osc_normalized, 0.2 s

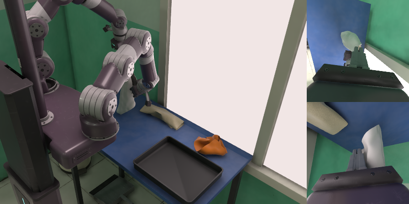R 499 102 112, 16 65 -75, -98 20 -3, 2. L 467 132 335, 26 16 -95, 96 -7 25, 2. Base. Camera -444 -913 1041, 60 56 -58, 69 -72 1

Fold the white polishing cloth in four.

[0.000, 0.000, 0.000, 0.000, 0.000, 0.000, 0.88, -0.017, 0.031, -0.025, -0.205, -0.007, 0.024, 0.90, 0.000, 0.000, 0.000]
